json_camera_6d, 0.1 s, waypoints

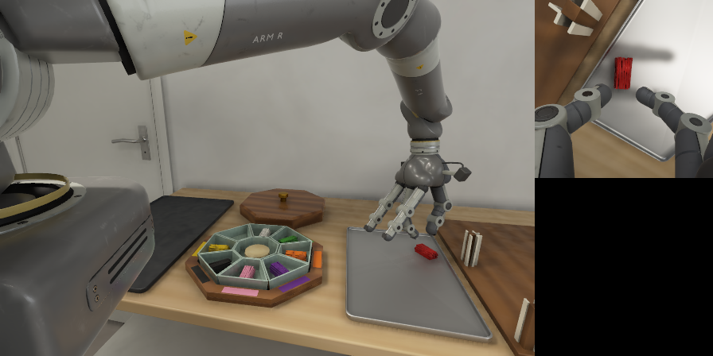R 365 116 691, 6 99 15, -95 10 -30, 29, tips 0 -27 176, 30 125 157, 0 25 178, -30 125 157. Base. Camera 1193, -2 -96 -27
{"arm": {"position": [0.365, 0.116, 0.691], "rotation": [0.314, 0.129, -0.940, -0.948, 0.102, -0.303], "gripper": 0.029, "thumb": [0.000, -0.027, 0.176], "index": [0.030, 0.125, 0.157], "middle": [0.000, 0.025, 0.178], "ring": [-0.030, 0.125, 0.157]}, "base": [0.000, 0.000, 0.000]}

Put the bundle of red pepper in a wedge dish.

{"arm": {"position": [0.366, 0.130, 0.694], "rotation": [0.313, 0.129, -0.941, -0.948, 0.105, -0.301], "gripper": 0.028, "thumb": [0.000, -0.027, 0.176], "index": [0.030, 0.125, 0.157], "middle": [0.000, 0.025, 0.178], "ring": [-0.030, 0.125, 0.157]}, "base": [0.001, 0.000, 0.001]}
